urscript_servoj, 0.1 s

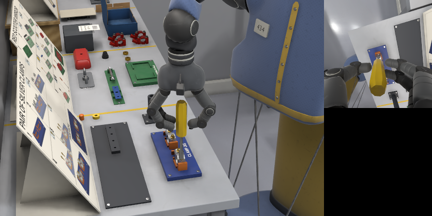R joints 139 4 -126 116 -41 32 -116, 593 111 136, 0 1 -100, 72 -69 -1, 30, tips 0 -27 159, 15 26 160, -15 26 160. Torso joints 515. Base. Camera 1287 977 813, -52 -70 -49, -80 60 -2
servoj([2.4301, 0.0676, -2.1907, 2.0263, -0.7173, 0.5580, -2.0183])
rq_move(205)
set_thumb([0.000, -0.027, 0.159])
set_index([0.015, 0.026, 0.160])
set_middle([-0.015, 0.026, 0.160])
set_torso([0.515])
set_base([0.000, 0.000, 0.0000])

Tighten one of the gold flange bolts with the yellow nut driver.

servoj([2.4691, 0.0419, -2.2383, 2.0341, -0.6428, 0.5626, -2.4395])
rq_move(216)
set_thumb([0.000, -0.022, 0.159])
set_index([0.015, 0.021, 0.160])
set_middle([-0.015, 0.021, 0.160])
set_base([0.000, 0.000, 0.0004])
